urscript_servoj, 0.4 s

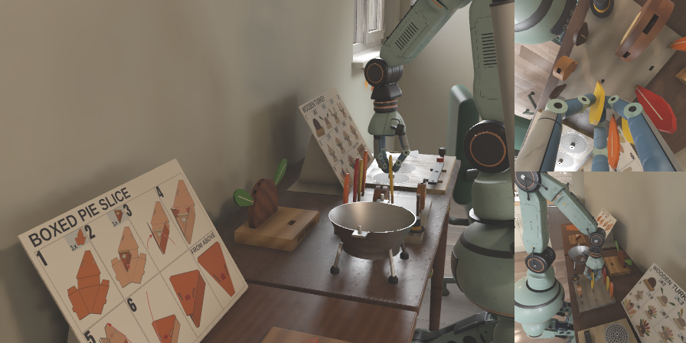R joints 22 -10 138 3 47 -26, 224 -99 135, -8 0 -100, 100 3 -8, 7, tips 0 -16 147, 6 4 147, -9 5 147. Torso joints 156. Base. Camera -39 1364 560, 39 -88 -28, -92 -39 -3
servoj([0.3758, -0.1817, 2.4040, 0.0545, 0.8144, -0.4460])
rq_move(243)
set_thumb([0.000, -0.016, 0.147])
set_index([0.006, 0.004, 0.147])
set_middle([-0.009, 0.005, 0.147])
set_torso([0.156])
set_base([0.000, 0.000, 0.0000])

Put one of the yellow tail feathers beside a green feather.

servoj([0.4160, -0.2656, 2.2097, 0.1764, 1.1563, -0.4792])
rq_move(218)
set_thumb([0.000, 0.009, 0.132])
set_index([-0.020, -0.012, 0.124])
set_middle([0.020, -0.012, 0.123])
